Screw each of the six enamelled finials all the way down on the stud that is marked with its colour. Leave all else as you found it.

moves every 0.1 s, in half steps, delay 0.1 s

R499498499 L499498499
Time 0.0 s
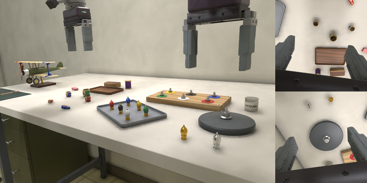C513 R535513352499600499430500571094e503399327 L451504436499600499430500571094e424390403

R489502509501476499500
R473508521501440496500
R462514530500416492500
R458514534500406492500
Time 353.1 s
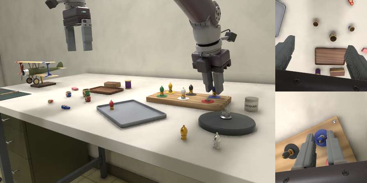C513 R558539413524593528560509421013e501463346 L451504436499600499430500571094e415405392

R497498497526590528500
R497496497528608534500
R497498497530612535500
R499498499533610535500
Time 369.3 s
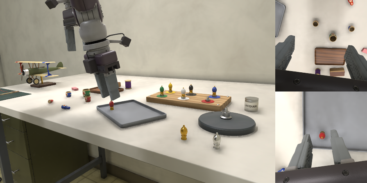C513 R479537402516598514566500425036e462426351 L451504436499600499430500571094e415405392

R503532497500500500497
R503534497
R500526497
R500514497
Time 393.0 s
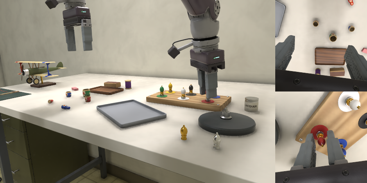C513 R549539400511598513456493590024e501452345 L451504436499600499430500571094e415405392

R499498499486382483500
R500498497486382483500
R499498496486382483500
R497498497486382483500
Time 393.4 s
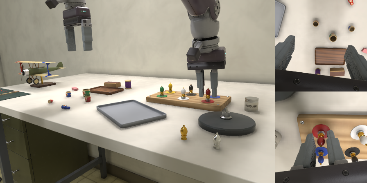C513 R549539400511598513403508522024e501452345 L451504436499600499430500571094e415405392

R499498499486382483500
R499498499486382483500
R499498499487382482500
R499496499487382482500
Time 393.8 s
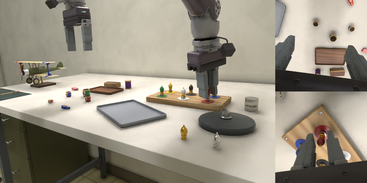C513 R549539400511599513416516447024e501452345 L451504436499600499430500571094e415405392

R500496497486382483500
R500498497486382483500
R499500499486382483500
R499498499487382482500
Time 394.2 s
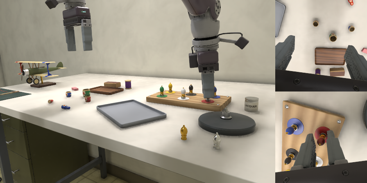C513 R549539400511599513501513401024e501452345 L451504436499600499430500571094e415405392

R497496497489390483500
R497496497493430490500
R499498499497474497500
hold
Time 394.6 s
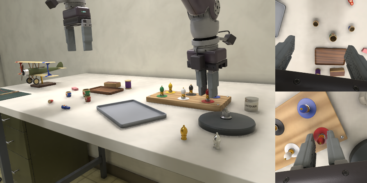C513 R549538400511598513561504421024e501452345 L451504436499600499430500571094e415405392

hold
R500498497500506500476
R499498496501518501500
R497498497507556507500
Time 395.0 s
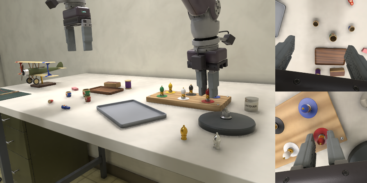C513 R549539400511599513561504421013e501452345 L451504436499600499430500571094e415405392

R497498497511596514500
R497498497514614517500
R497498497514618517500
R497498497514620517500
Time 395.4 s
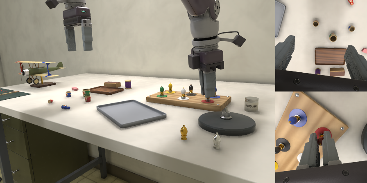C513 R549539400512599513493513401012e501452345 L451504436499600499430500571094e415405392

R499498499517618517500
R499498499517618517500
R499498499517618517500
R499498499516618515500
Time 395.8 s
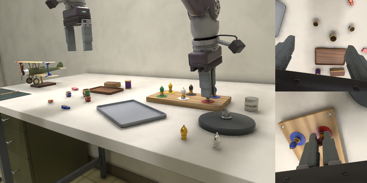C513 R549539400511599512425516436013e501453345 L451504436499600499430500571094e415405392

R499498499516618515500
R499498499516618515500
R499498499514618517500
R499498499514618517500
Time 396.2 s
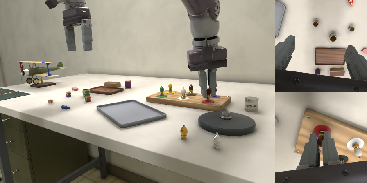C513 R549539400512598513402509520012e501452345 L451504436499600499430500571094e415405392

R499498499516618518500
R499498499516618518500
R499498499516620518500
R499500499516620515500
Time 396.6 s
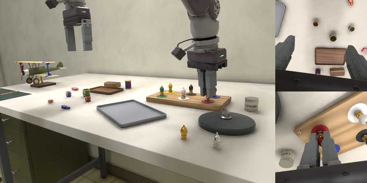C513 R549539400511599512464492593012e501452345 L451504436499600499430500571094e415405392

R500498497516618515500
R500498497517618517500
R500498497517618517500
R500498497517618517500
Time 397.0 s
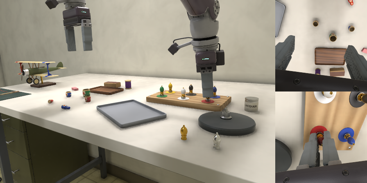C513 R549539400511599512541484590013e501452345 L451504436499600499430500571094e415405392

R499500499516618515500
R499500499516618515500
R500500497516618515500
R500500497516618515500
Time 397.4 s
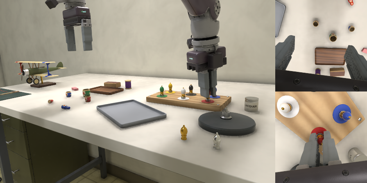C513 R549539400511599513598488513012e501452345 L451504436499600499430500571094e415405392

R500500497513610516500
R500500497507566510500
R499500499501510501512
R499500499494448492500
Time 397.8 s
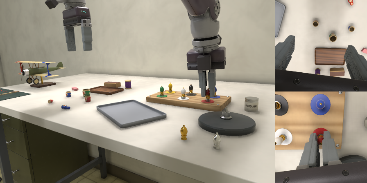C513 R549539400511599513588496453012e501452345 L451504436499600499430500571094e415405392

R500498497489404486500
R499496499486384483500
R497496497486382483500
R497498497486382483500
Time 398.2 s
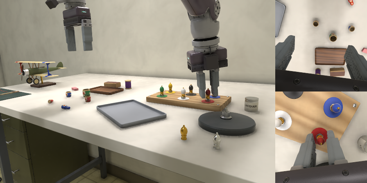C513 R549539400512598513599487510024e501452345 L451504436499600499430500571094e415405392

R500498497486382483500
R499498499486382483500
R499498499486382483500
R499498499484382485500
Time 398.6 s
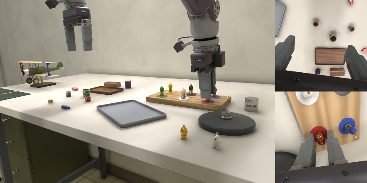C513 R549539400512598513552483583024e501452345 L451504436499600499430500571094e415405392

R500498497484382485500
R497498497486382483500
R497498497486382483500
R499498499486382483500
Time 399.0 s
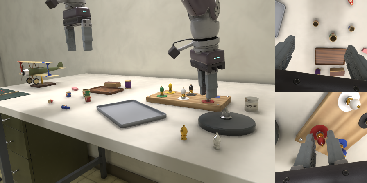C513 R549539400512598513456493590024e501452345 L451504436499600499430500571094e415405392

R500498497486382483500
R500498497486382483500
R499498499486382483500
R497498497486382483500
